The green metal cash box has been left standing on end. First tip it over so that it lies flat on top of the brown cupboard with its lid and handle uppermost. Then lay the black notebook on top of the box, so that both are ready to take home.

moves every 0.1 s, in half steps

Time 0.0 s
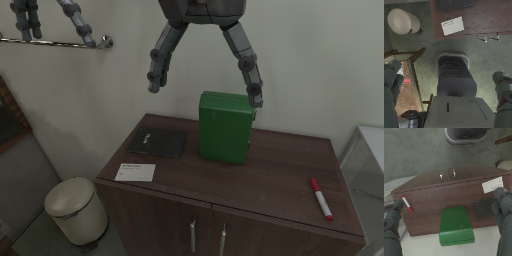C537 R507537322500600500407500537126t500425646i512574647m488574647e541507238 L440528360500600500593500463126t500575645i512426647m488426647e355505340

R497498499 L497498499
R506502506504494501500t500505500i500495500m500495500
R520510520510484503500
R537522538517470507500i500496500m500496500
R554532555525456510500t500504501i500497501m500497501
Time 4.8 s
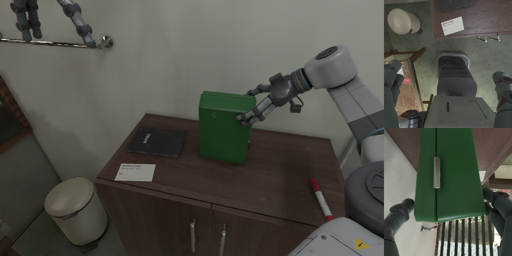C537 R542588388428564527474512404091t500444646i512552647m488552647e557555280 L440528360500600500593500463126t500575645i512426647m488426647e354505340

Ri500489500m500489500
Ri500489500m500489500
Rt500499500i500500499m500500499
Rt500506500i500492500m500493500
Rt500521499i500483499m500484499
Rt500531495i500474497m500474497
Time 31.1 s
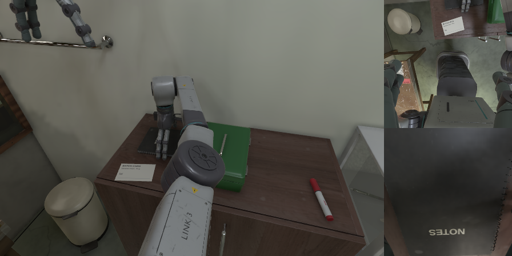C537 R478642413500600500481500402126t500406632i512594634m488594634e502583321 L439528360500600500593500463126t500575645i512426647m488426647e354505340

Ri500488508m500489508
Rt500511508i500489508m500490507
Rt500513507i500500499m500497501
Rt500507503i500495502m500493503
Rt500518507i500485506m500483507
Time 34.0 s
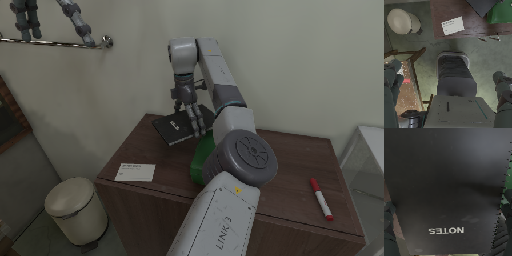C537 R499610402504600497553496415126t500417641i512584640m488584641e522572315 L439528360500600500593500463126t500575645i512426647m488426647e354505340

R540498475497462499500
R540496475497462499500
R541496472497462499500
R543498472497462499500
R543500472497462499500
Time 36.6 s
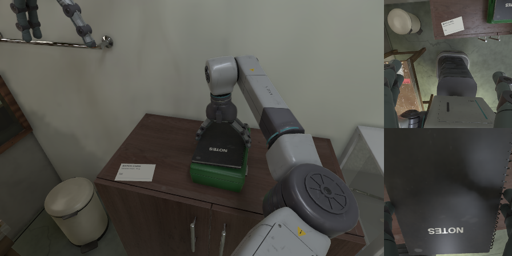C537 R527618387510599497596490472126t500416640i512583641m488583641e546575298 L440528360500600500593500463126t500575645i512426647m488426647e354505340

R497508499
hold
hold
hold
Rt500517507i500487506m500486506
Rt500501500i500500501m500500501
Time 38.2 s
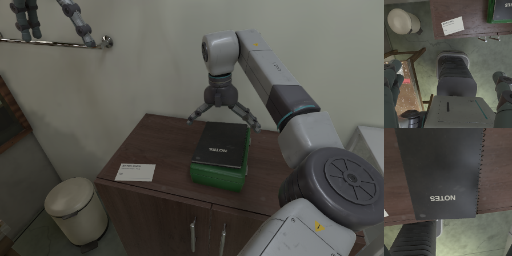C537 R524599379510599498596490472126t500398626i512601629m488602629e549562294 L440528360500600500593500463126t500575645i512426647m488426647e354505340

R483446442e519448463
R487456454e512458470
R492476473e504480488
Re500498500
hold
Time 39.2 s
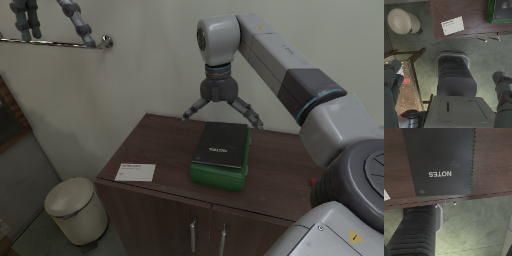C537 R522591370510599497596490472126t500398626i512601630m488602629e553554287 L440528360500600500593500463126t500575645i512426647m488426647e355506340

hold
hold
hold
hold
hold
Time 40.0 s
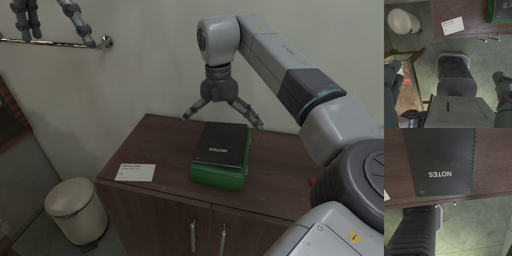C537 R522591370510599497596490472126t500398626i512601630m488602629e553554287 L440528360500600500593500463126t500575645i512426647m488426647e355506340

done
